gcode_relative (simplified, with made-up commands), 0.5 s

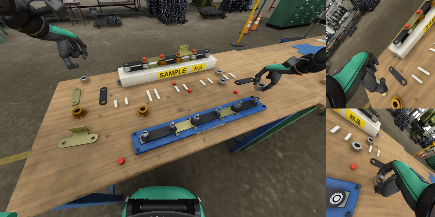R 591 -479 51, 1 0 -100, 99 11 1, 35, tips 15 21 124, 23 70 125, 6 71 125, -10 41 57, -22 41 51. L 549 304 184, 1 1 -100, -100 0 -1, 29, tips 16 -16 107, 16 -77 107, 6 -43 74, -10 -40 66, -21 -39 60. Base. Head 0 40. Camera 162 0 390, 64 0 -77, 0 -100 0

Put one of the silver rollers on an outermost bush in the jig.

T1 G91 G1 X-63.1 Y48.6 Z35.9 A0.3 B0.2 C10.3 S19.8
T1 M100 (ring) 0.4 1.0 -1.4
T2 G91 G1 X0.0 Y0.0 Z0.0 A0.0 B0.0 C0.0 S29.2
